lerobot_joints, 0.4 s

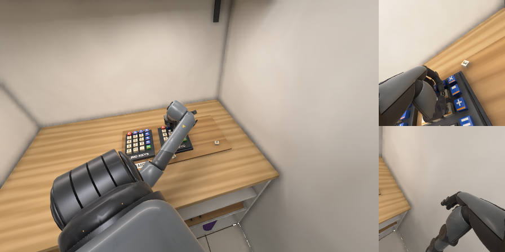R joints 95 68 -53 136 85 -98 89, 450 -54 408, 0 0 -100, 100 -1 0, 96, tips 17 -13 122, 29 106 123, 6 107 125, -18 107 121. L joints 0 21 22 103 -11 -91 55, 428 580 49, -1 -1 -100, -24 -97 1, 1, tips 17 -33 108, 25 -57 109, 6 -44 75, -13 -40 66. Torso joints 665. Base. Head 50 42. Camera 105 64 607, 48 57 -67, 76 -65 0
{"right_j1.pos": 94.8, "right_j2.pos": 67.9, "right_j3.pos": -53.0, "right_j4.pos": 135.7, "right_j5.pos": 85.2, "right_j6.pos": -98.1, "right_j7.pos": 88.8, "right_grip.pos": 100, "right_thumb_x.pos": 16.9, "right_thumb_y.pos": -12.7, "right_thumb_z.pos": 121.9, "right_index_x.pos": 29.1, "right_index_y.pos": 106.0, "right_index_z.pos": 123.5, "right_middle_x.pos": 5.6, "right_middle_y.pos": 107.0, "right_middle_z.pos": 124.6, "right_ring_x.pos": -18.0, "right_ring_y.pos": 106.8, "right_ring_z.pos": 121.1, "left_j1.pos": 0.3, "left_j2.pos": 21.0, "left_j3.pos": 21.8, "left_j4.pos": 103.2, "left_j5.pos": -10.6, "left_j6.pos": -90.6, "left_j7.pos": 54.6, "left_grip.pos": 1, "left_thumb_x.pos": 17.2, "left_thumb_y.pos": -32.7, "left_thumb_z.pos": 107.7, "left_index_x.pos": 24.9, "left_index_y.pos": -57.1, "left_index_z.pos": 108.6, "left_middle_x.pos": 5.6, "left_middle_y.pos": -43.9, "left_middle_z.pos": 74.9, "left_ring_x.pos": -13.1, "left_ring_y.pos": -40.5, "left_ring_z.pos": 66.4, "t1.pos": 665.4, "forward.pos": 0.0, "left.pos": 0.0, "turn_left.pos": 0.0, "pan.pos": 49.7, "tilt.pos": 41.8}

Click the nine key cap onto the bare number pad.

{"right_j1.pos": 94.8, "right_j2.pos": 67.8, "right_j3.pos": -53.0, "right_j4.pos": 135.7, "right_j5.pos": 85.2, "right_j6.pos": -98.2, "right_j7.pos": 88.8, "right_grip.pos": 100, "right_thumb_x.pos": 16.8, "right_thumb_y.pos": -12.7, "right_thumb_z.pos": 121.9, "right_index_x.pos": 29.1, "right_index_y.pos": 105.9, "right_index_z.pos": 123.5, "right_middle_x.pos": 5.6, "right_middle_y.pos": 107.0, "right_middle_z.pos": 124.6, "right_ring_x.pos": -18.0, "right_ring_y.pos": 106.8, "right_ring_z.pos": 121.1, "left_j1.pos": 0.0, "left_j2.pos": 20.7, "left_j3.pos": 21.6, "left_j4.pos": 102.5, "left_j5.pos": -10.8, "left_j6.pos": -89.6, "left_j7.pos": 54.9, "left_grip.pos": 0, "left_thumb_x.pos": 18.4, "left_thumb_y.pos": -38.9, "left_thumb_z.pos": 105.7, "left_index_x.pos": 24.7, "left_index_y.pos": -52.8, "left_index_z.pos": 106.3, "left_middle_x.pos": 5.6, "left_middle_y.pos": -44.0, "left_middle_z.pos": 73.6, "left_ring_x.pos": -13.1, "left_ring_y.pos": -40.5, "left_ring_z.pos": 65.3, "t1.pos": 665.4, "forward.pos": 0.0, "left.pos": 0.0, "turn_left.pos": 0.0, "pan.pos": 49.7, "tilt.pos": 41.8}
